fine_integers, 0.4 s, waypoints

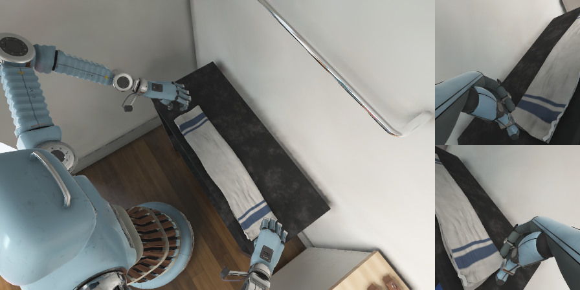R 462 -269 103, 0 1 -100, 87 49 0, 32, tips 16 65 127, 25 113 127, 7 114 127, -11 114 122, -28 116 107. L 470 330 102, 0 -1 -100, -88 47 0, 32, tips 16 -65 127, 25 -113 127, 7 -114 127, -11 -114 122, -27 -117 106. Camera 328 -191 1015, 20 29 -94, 83 -55 0
46196,-26879,10332,-15921,-27036,-77,3228,1603,6478,12690,2459,11330,12718,670,11382,12721,-1115,11412,12232,-2751,11608,10656,46975,33001,10220,16080,-26939,103,3163,1624,-6528,12655,2474,-11333,12702,662,-11350,12725,-1130,-11432,12221,-2744,-11668,10611

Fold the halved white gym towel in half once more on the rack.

45739,-33991,12798,-15966,-27103,22,3165,1571,6435,12615,2460,11312,12714,673,11373,12724,-1112,11417,12225,-2745,11626,10654,48612,19073,11644,10910,-29435,-33,4139,1624,-6028,12755,2474,-11833,12702,662,-11850,12725,-1130,-11932,12221,-2744,-12168,10611
